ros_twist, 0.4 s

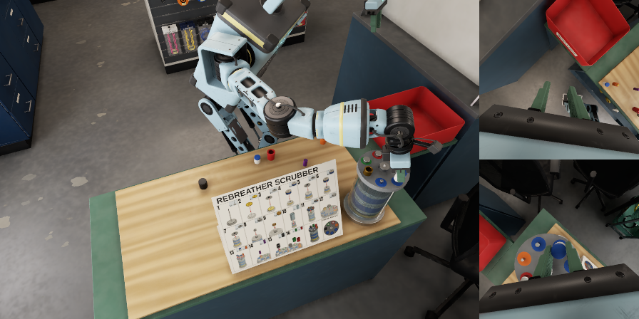R 717 -361 304, 33 7 -94, 22 -98 0, 25. L 453 312 374, 25 -4 -97, -14 -99 0, 34. Base. Camera 597 -1059 1084, -34 53 -78, 87 49 -5

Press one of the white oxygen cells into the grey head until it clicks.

right_twist: {linear: {x: 0.000, y: 0.001, z: -0.023}, angular: {x: 0.00, y: 0.00, z: 0.00}}
right_gripper: {position: 0.015}
left_twist: {linear: {x: 0.000, y: 0.000, z: 0.000}, angular: {x: 0.00, y: 0.00, z: 0.00}}
left_gripper: {position: 0.034}
cmd_vel: {linear: {x: 0.000, y: 0.000}, angular: {z: 0.000}}
